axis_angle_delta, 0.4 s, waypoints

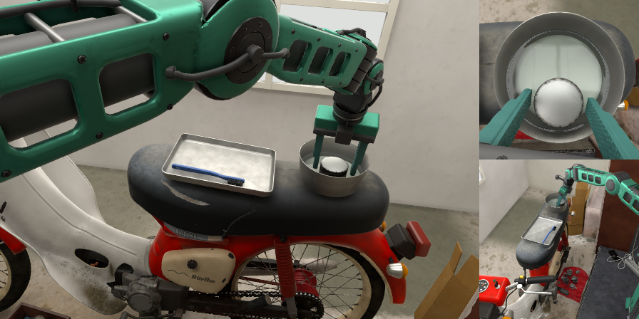R 973 -637 652, 30 -8 -95, -23 -97 1, 79. Camera 238 -408 1106, 85 1 -53, 4 -100 6

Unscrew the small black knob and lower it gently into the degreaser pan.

position: 0.0 0.0 0.6; rotation: -0.41 -0.90 -0.16 0.2
